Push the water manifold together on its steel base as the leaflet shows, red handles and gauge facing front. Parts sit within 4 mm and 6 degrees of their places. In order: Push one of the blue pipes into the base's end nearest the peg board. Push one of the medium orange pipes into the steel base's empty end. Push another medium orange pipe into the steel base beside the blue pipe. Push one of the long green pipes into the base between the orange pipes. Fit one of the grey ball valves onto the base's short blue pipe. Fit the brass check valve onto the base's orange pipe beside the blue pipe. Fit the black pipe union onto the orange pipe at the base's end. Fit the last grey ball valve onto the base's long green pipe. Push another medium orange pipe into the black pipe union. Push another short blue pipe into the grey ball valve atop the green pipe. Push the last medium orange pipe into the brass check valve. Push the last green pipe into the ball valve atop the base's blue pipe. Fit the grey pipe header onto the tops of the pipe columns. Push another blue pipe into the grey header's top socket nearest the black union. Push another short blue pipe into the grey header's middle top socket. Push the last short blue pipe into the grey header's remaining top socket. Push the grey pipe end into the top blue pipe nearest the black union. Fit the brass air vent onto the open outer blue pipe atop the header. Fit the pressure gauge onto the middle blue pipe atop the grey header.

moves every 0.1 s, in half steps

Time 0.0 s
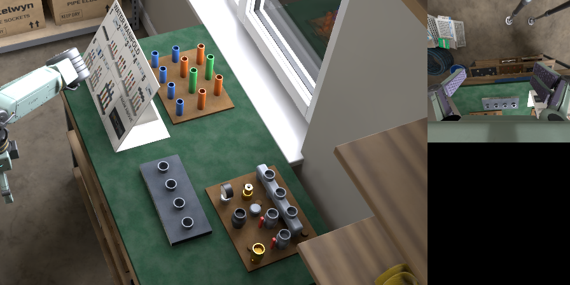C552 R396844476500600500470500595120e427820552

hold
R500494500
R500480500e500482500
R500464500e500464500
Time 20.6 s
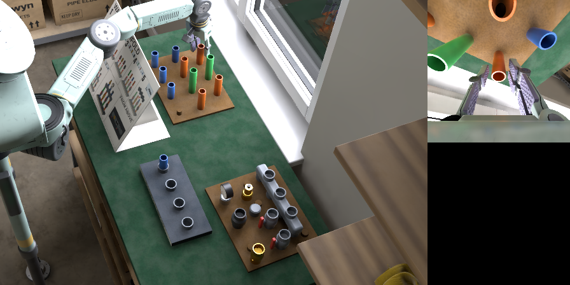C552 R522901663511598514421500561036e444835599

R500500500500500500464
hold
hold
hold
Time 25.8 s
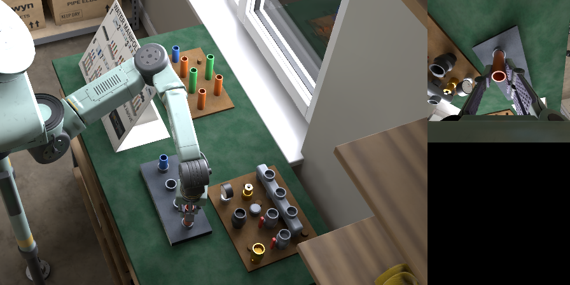C552 R515894490500598518400500504024e484824564

R500524500
R502524500
R502520500
R502512500
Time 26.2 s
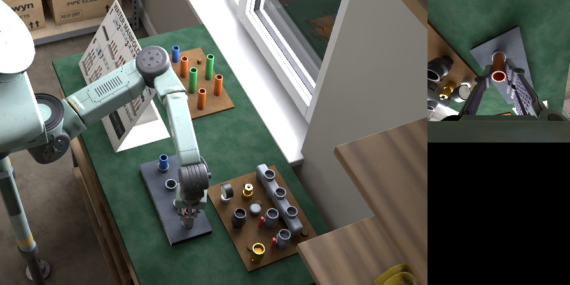C552 R514898490500598518400499504024e485826564

R502510500
hold
hold
R502506500498500498514
R502502500
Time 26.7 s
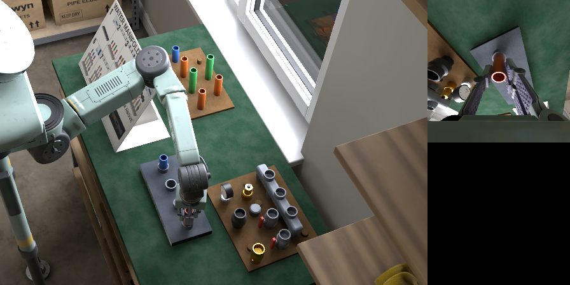C552 R515898490501598518400500504029e485826564

hold
hold
hold
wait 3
R500472500
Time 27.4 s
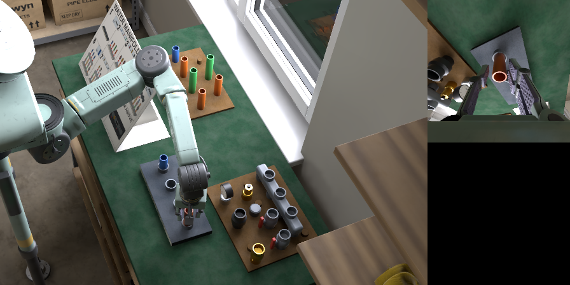C552 R515898490501598518400500504039e485826564

R500448502
R501448515500502500500
R503466533500504502507
R507480563500508502500
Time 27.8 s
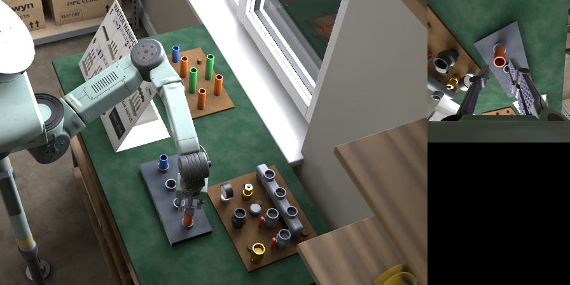C552 R515888494501598517400500506039e481821567

R509488588500512502500
R510494602498514502500
R512498602498514502500
R511500606500516502500
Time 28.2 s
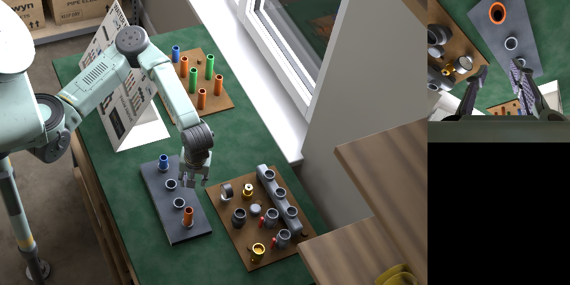C552 R517887514502599516401499516046e468823581

R511500604500520502500
R512498602497530504500
R510498600495538503500
R509498596493542505500
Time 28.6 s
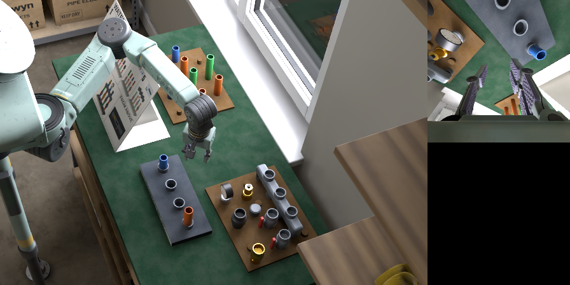C552 R520886536503599512407498536046e454827593

R508498598495544505500
R510498598495538503500
R509498604495534503500
R509498604493534507500
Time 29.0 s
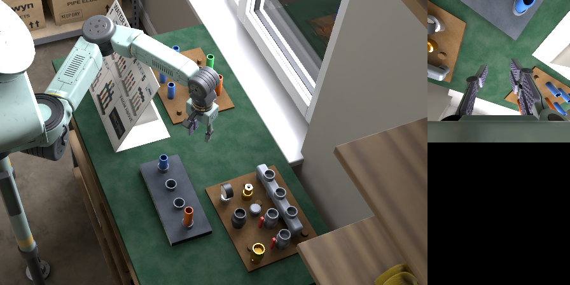C552 R522886558502600507421498562046e442833599

R511498604493538507500
R509498604493542507500
R505500605495542505500
R501500602498534502500
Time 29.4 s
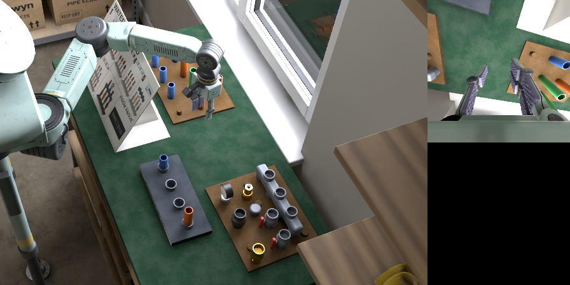C552 R523885581498600500443499582046e437836601

R501500606500528500500
R500500600500522498500
R499502594502518498500
R500504571502514498500
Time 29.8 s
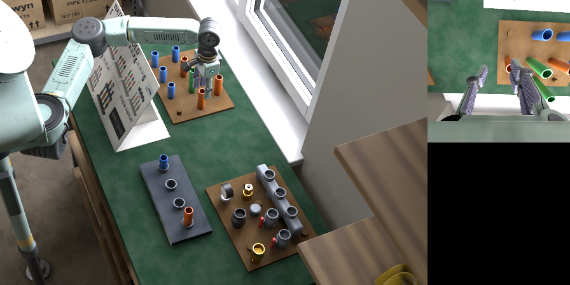C552 R523885603499600499458500591046e434838602

R499506545502508498500
R500506520502504498500
R501502506
hold
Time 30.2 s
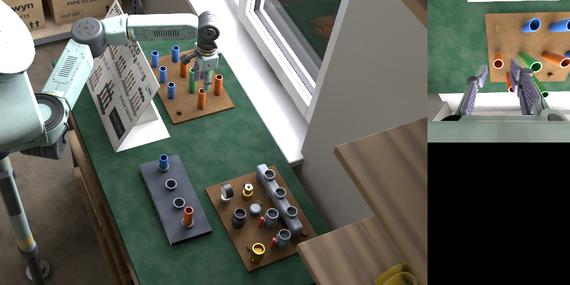C552 R523886609500600500462500593046e434838602

hold
hold
Re495474497
Re495450493
Re498442489
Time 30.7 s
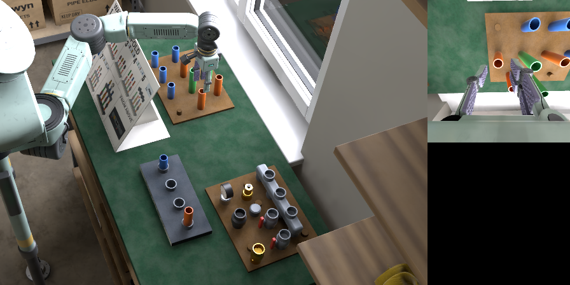C552 R523886609500600501462499593046e434833602

Re496450489
hold
Re498490498
hold
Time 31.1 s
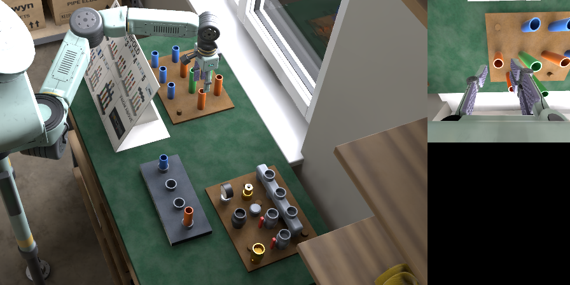C552 R523886609500600500462499593046e433826600

hold
R502520500
R502540500
R502552498
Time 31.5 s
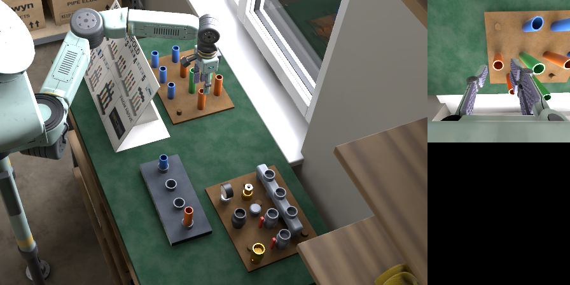C552 R523891609500600500462500593046e433828601

R500550498
R500544498
R500534500
R500518500
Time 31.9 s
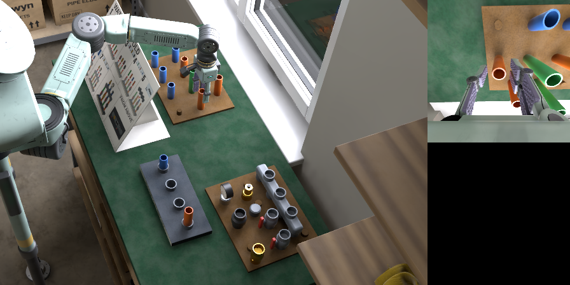C552 R524900609499600500462499593046e434833602

R500506500
hold
R500500500500500500460
R500500500500500500460
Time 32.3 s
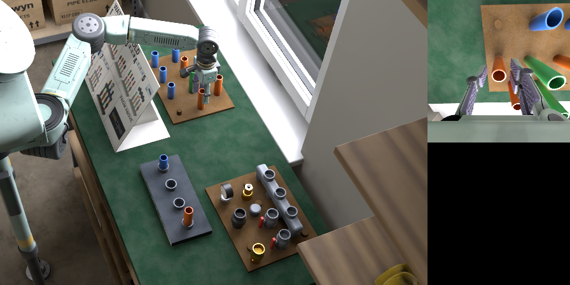C552 R524901609500600500462499593044e434833602

R500500500500500500460
R500500500500500500460
hold
hold
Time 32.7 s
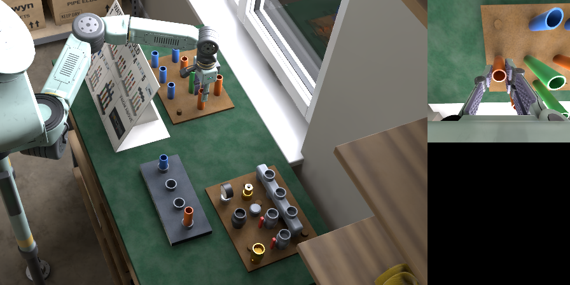C552 R523901609500600500462499593024e434833602

hold
hold
hold
hold
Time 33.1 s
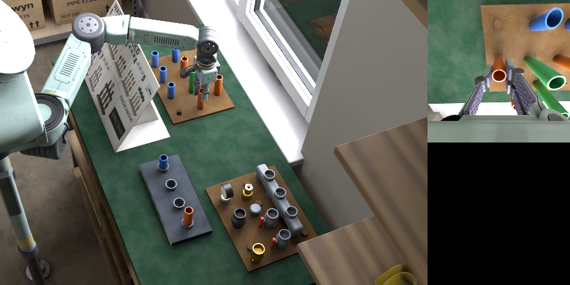C552 R523901609500600500462499593024e434833602

R500474500
R500450498
R498448479498500502500
R499462457497500505500
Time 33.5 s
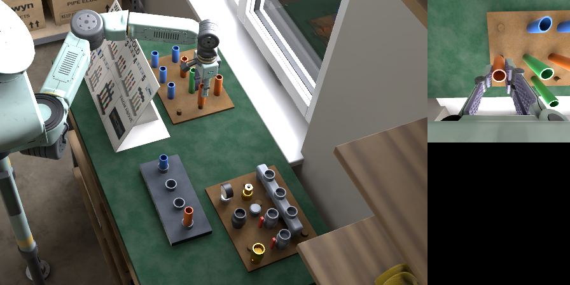C552 R523892606499600499462500593024e433829601

R498474430496500509500
R497478405496500511500
R495482397496500511500
R493482396496500509500e523476486
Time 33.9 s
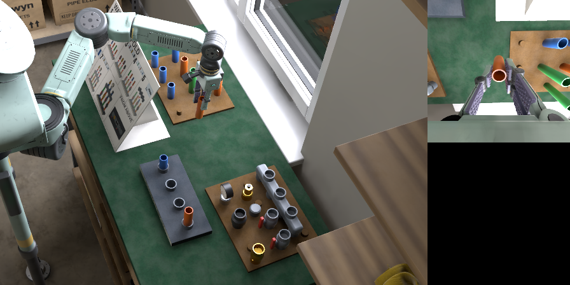C552 R523888586492600497462499593024e437825599

R485486393497500504500e508474489
R477490395499500496500
R470494400502500490500
R465496403502500490500e483498505
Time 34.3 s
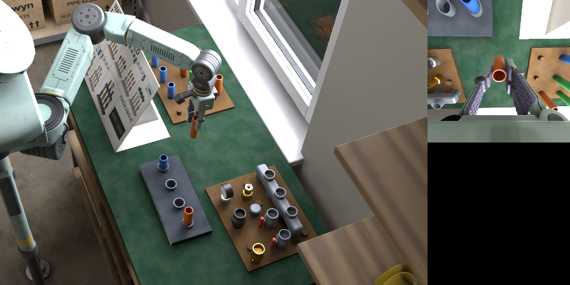C552 R517886563495600499462499593024e436820597

R461496400502500490500e491512506
R461496402502500492500e500506502
R461498402e511492494
R461498400e522490490
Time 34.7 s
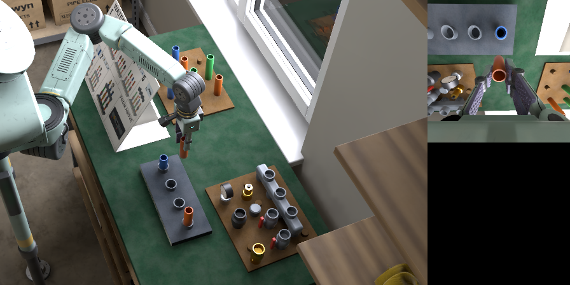C552 R508885542500600501462499593024e436820597

R463498403e536514493
R465500413e540520494
R471504433
R483506456
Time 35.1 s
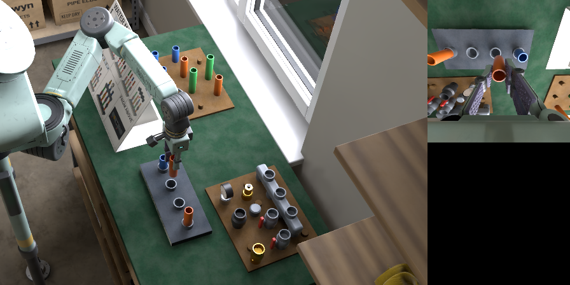C552 R501885525500600500462500593024e444821595

R491504476
hold
hold
hold
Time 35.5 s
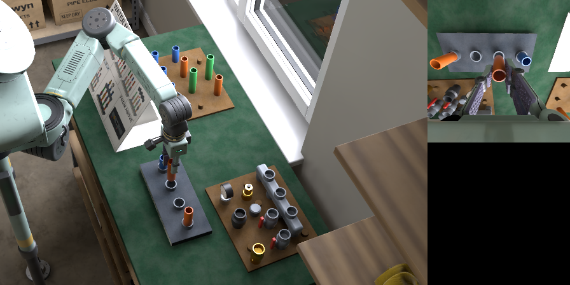C552 R501886523500600500462500593024e445821595

R502520500
R502540500
R500540500
R500530500
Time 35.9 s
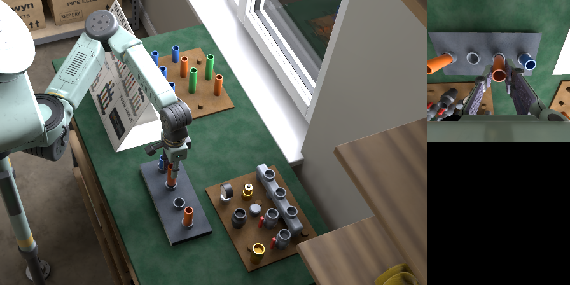C552 R501893524500600500462500593024e446824595

R500526500
R500524498
R500524500
R500520500
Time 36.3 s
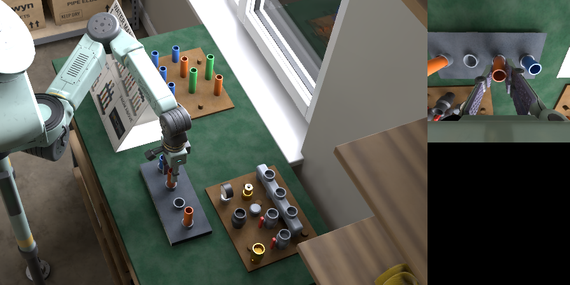C552 R501898523500600500462500593024e447826595

R500512500
R500508500
hold
hold
R500504500498500500514
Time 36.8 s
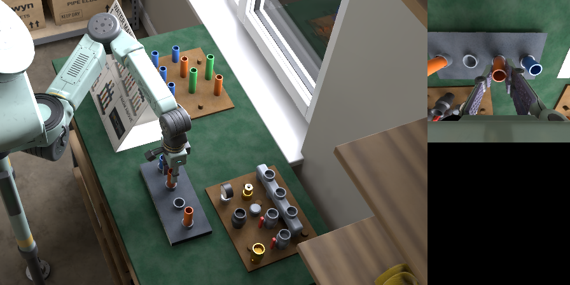C552 R501898523500600500462500593024e448826595

R500500500
hold
hold
hold
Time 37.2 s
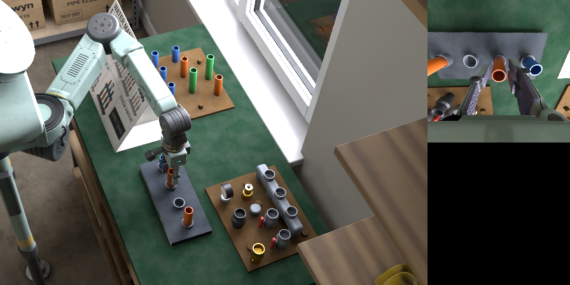C552 R501898523500600499462500593038e447827596

hold
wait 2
R500472500
R502446502
R505448515502498500500
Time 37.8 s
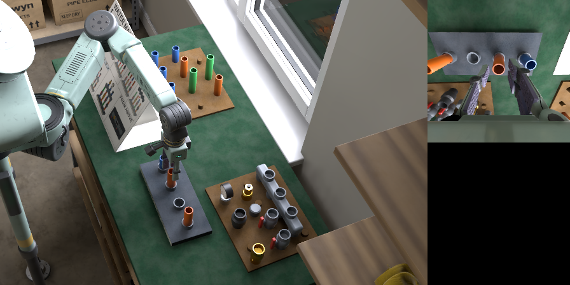C552 R501891524500600500462500593038e446824595

R514462533502498500508
R524474562500496500500
R534480585500494500500
R537484597500492500500
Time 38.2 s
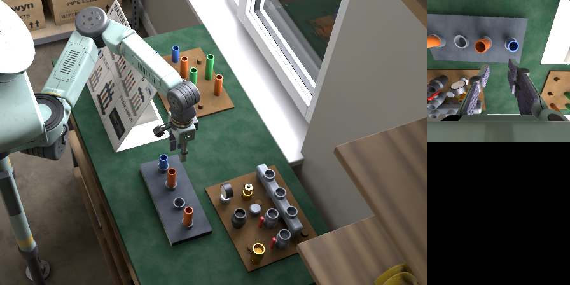C552 R507885539500600500459500591038e440823597

R539488598502492498500
R539490598502492498500
R540490602502490500500
R538490602502484500500
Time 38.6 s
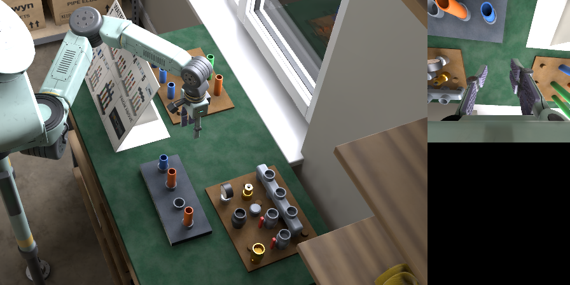C552 R516883560500600500452500588046e434825600

R538492602502480498500
R534494605505480497500
R527496608505482495500
R521496606507482493500
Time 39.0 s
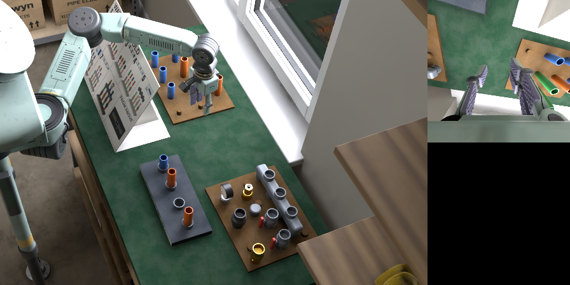C552 R522881583502600502440499580046e433826600

R519496608508482491500
R517496608508480489500
R515498607511478488500
R514498609510480490500
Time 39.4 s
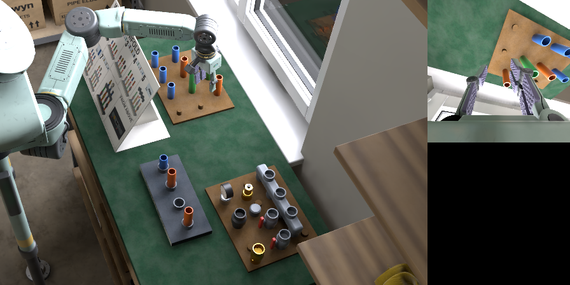C552 R526881606508599509429500570046e430827601

R512498609507486493500
R512498609505488495500
R513498607505490497500
R513498605503492496500
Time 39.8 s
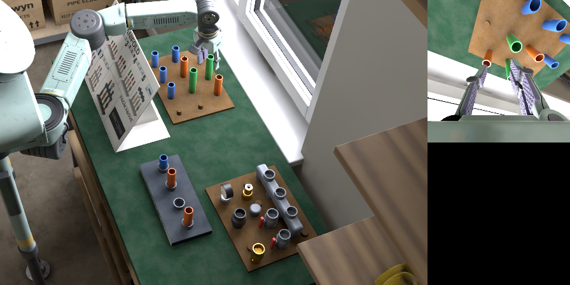C552 R528880630510599512423500564046e434829601

R513500597503494496500
R510504571505496497500
R507504546504496499500
R505502524
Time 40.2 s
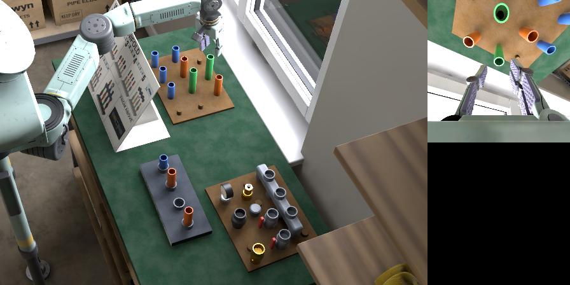C552 R529881644510599513421500561046e441831599

hold
hold
hold
R500520500
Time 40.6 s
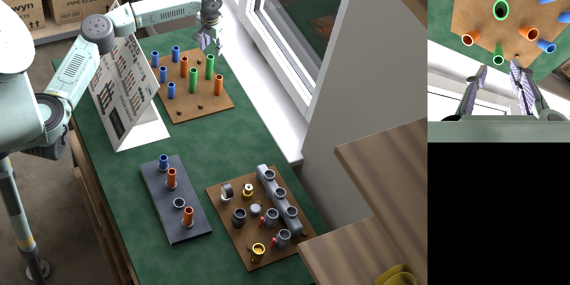C552 R530881644510598514421500561046e441831599

R500542500
R500552500
R500550500
R500542500
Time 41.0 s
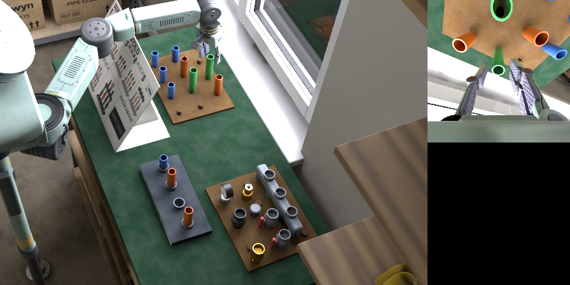C552 R530892645510598514421500561046e440836600

R500534498
R500520500
hold
hold
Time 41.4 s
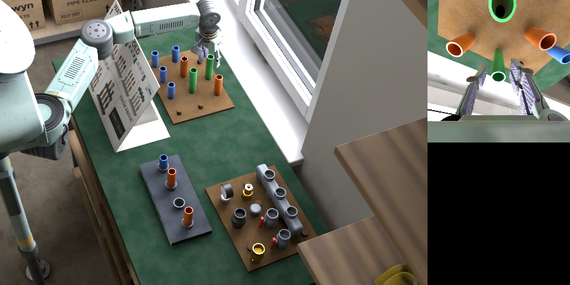C552 R530895645510598514421500561046e440838601

R500500498500500498460
R500500498500500498460
R500500500500500500460
R500500500500500500460
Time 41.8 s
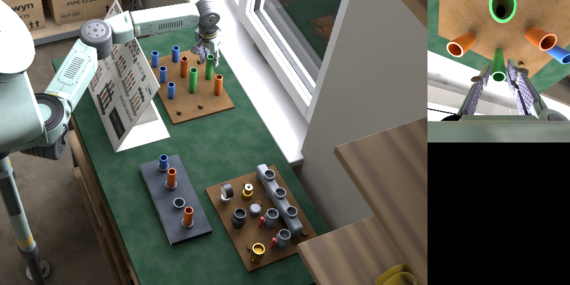C552 R530895644511598514421500561030e439838601

R500500500500500500466
hold
hold
hold
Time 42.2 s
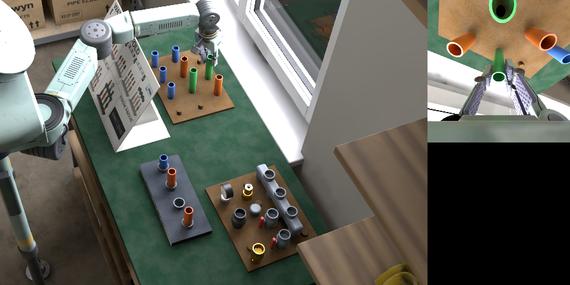C552 R530895644511598514421500561024e439838601

hold
hold
R500474500
R501450496
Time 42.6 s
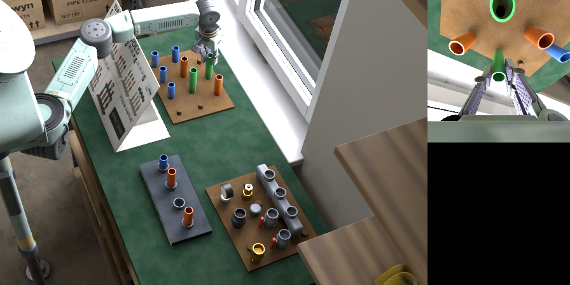C552 R530892644511598514421500561024e439837601

R497446477500502500500
R491462453
R486470428500502500500
R484474407
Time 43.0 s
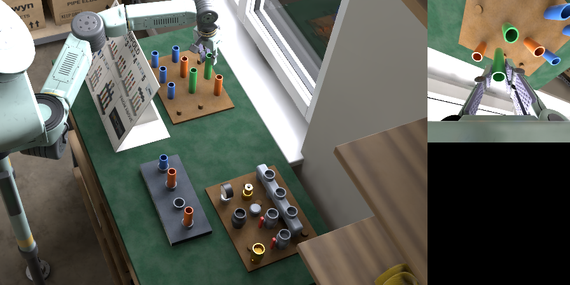C552 R528884632512598515422500562024e434831601

R483480396498504502500
R483484392498506502500
R485486393498504502500
R488486389498504502500
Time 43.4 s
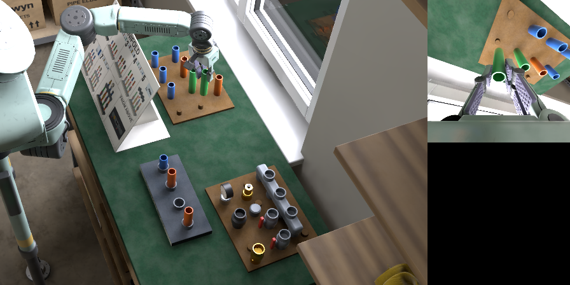C552 R524880609512598515424500565024e427826602

R492490390498508502500
R496496389498510502500
R498500391496508501500
R494502389498508502500
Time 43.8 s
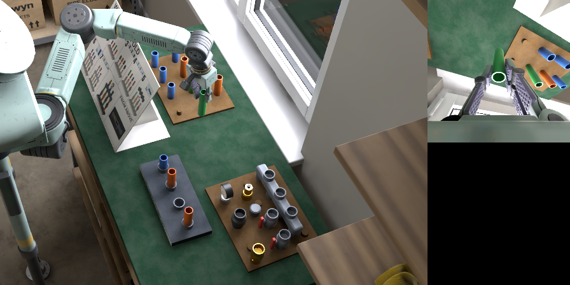C552 R523879585512598513428500569024e428823600

R490502390498508502500
R486502389498508500500
R486502389498506500500
R487502393500506500500
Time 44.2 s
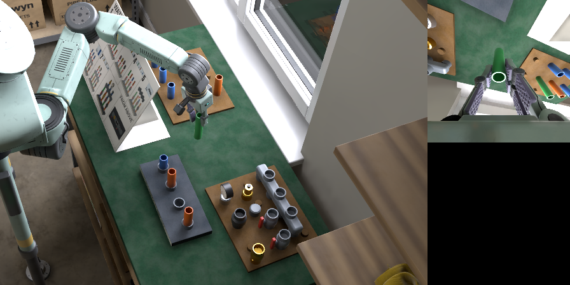C552 R520880561513598512431500573024e432820599

R490504392500508500500
R490502390500510498500e553514489
R485500393500508500500e556516487
R479498396500506500500e553498478
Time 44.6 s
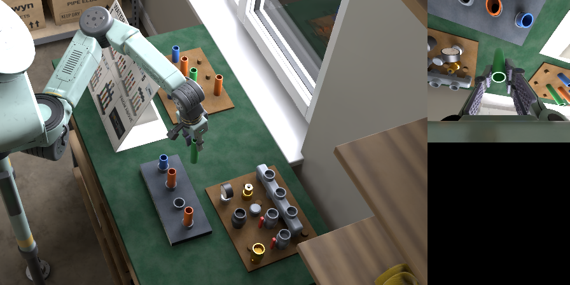C552 R517880538514598512436500577024e443820595

R472496396500506500500
R469496394498506500500
R470498400498504502500e562502468
R470500406498504502500e568520469
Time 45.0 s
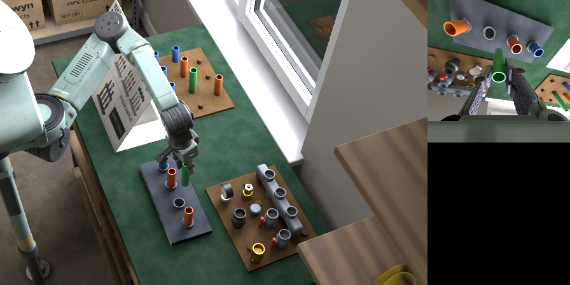C552 R510879516515598512439500579024e455818589

R476504428e553514472
R483504452
R490502478
R497502493
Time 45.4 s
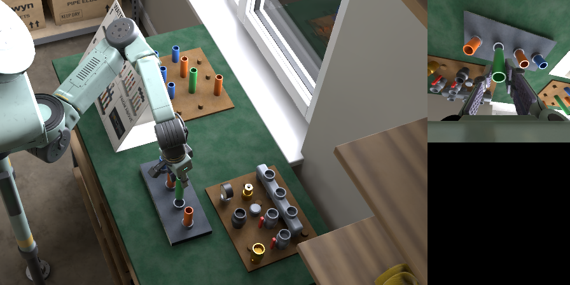C552 R507880507515598511439500579024e463819584

hold
hold
R502518500
R502538500
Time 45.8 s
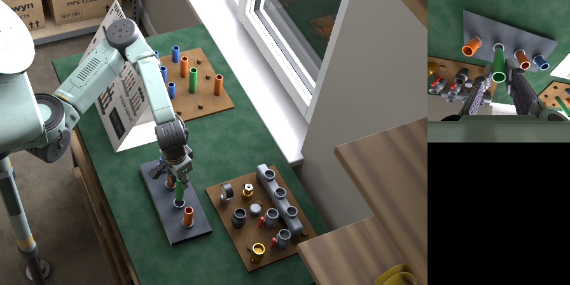C552 R507883507514598511439500579024e464820584

R500540500
R500530500500502500500
R500526500
R500526500
